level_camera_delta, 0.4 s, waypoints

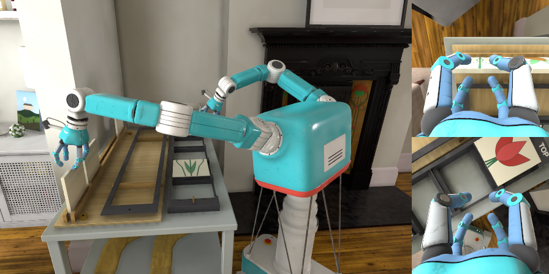R 5 410 1334, -48 85 22, 84 37 40, 42, tips 0 -27 123, 27 0 123, 0 28 123, -27 0 123. L -436 383 762, -31 95 -3, -74 -22 64, 42, tips 0 28 124, 28 0 123, 0 -28 123, -28 0 124. Base. Camera 562, 0 36 93, 100 0 0

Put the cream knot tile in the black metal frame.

R500500500499500498501t500500500i500500500m500500500r500500500 L503529498500500499488t500493500i494500500m500505500r507500500 B501500500
